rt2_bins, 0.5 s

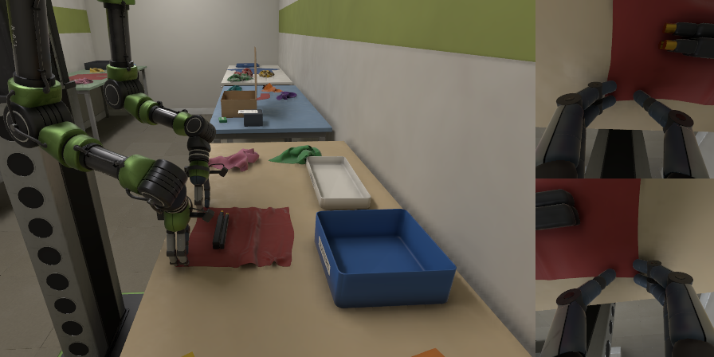R 284 -253 19, 0 0 -100, -5 -100 0, 23, tips 0 -21 146, 12 19 147, -12 20 147. L 301 -5 19, 0 0 -100, -4 -100 0, 23, tips 0 21 145, 12 -19 147, -12 -20 147. Base. Camera 455 -946 524, 5 91 -40, 100 -5 0

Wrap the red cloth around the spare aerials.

0 127 128 125 128 128 128 209 128 128 128 128 128 128 128 128 128 128 128 125 128 128 128 208 128 128 128 128 128 128 128 128 128 128 128 128
